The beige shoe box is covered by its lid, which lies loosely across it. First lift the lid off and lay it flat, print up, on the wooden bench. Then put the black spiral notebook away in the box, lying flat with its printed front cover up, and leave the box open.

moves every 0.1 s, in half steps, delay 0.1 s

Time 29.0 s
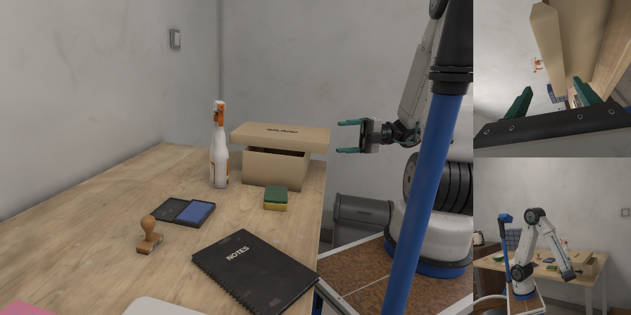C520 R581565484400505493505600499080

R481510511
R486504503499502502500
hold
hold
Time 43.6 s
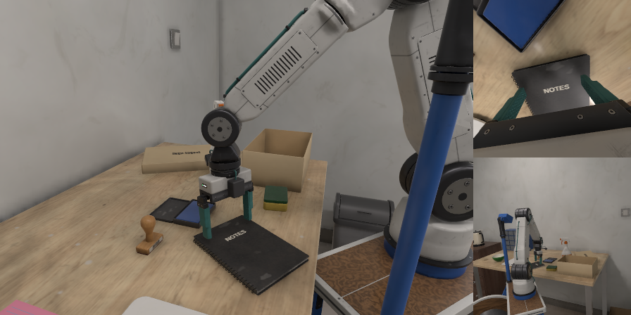C520 R494595396506599492576500565108

R498522511
R501520503500498500500
R509516501500488500500
R516516501498476499500
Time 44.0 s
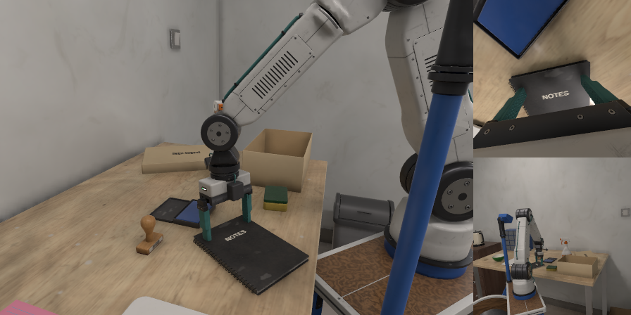C520 R494597398507600493575500566108

R525516502498466499500
R528516504500462500500
R529516502498460499500
R531516501499458497500
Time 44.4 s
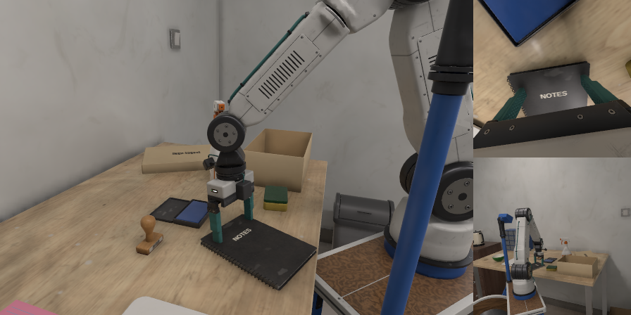C520 R498597398508600495557500582108

R533516500499460497500
R534516498499460497500
R534516498499460497500
R535516497499460497500
